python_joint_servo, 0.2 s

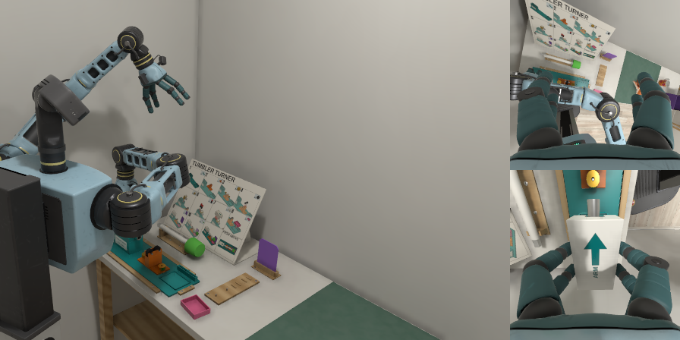R joints 95 -8 -99 67 98 -83 -88, 447 112 937, -1 -1 -100, -95 31 0, 53, tips 19 -34 130, 19 35 131, -19 35 131, -19 -34 131. L joints 127 0 -62 55 -82 104 -24, 455 -66 1368, 35 -36 -87, -7 -93 36, 112, tips 19 66 131, 19 -66 131, -19 -66 131, -19 66 131. Torso joints 687. Base. Camera -723 -929 1697, 85 39 -35, 44 -90 7
right.servo_j([1.654, -0.137, -1.731, 1.177, 1.717, -1.453, -1.528])
right.gripper.move(0.053)
right.move_thumb(0.019, -0.034, 0.130)
right.move_index(0.019, 0.035, 0.131)
right.move_middle(-0.019, 0.035, 0.131)
right.move_ring(-0.019, -0.034, 0.131)
left.servo_j([2.220, 0.009, -1.075, 0.958, -1.436, 1.811, -0.423])
left.gripper.move(0.112)
left.move_thumb(0.019, 0.066, 0.131)
left.move_index(0.019, -0.066, 0.131)
left.move_middle(-0.019, -0.066, 0.131)
left.move_ring(-0.019, 0.066, 0.131)
torso.move(0.687)
base.move(0.000, 0.000, 0.000)

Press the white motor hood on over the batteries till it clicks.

right.servo_j([1.646, -0.146, -1.735, 1.163, 1.707, -1.440, -1.531])
right.gripper.move(0.038)
right.move_thumb(0.019, -0.014, 0.126)
right.move_index(0.019, 0.001, 0.120)
right.move_middle(-0.019, 0.003, 0.122)
right.move_ring(-0.019, -0.003, 0.122)
left.servo_j([2.219, 0.010, -1.075, 0.960, -1.436, 1.810, -0.423])
base.move(0.000, 0.000, 0.001)
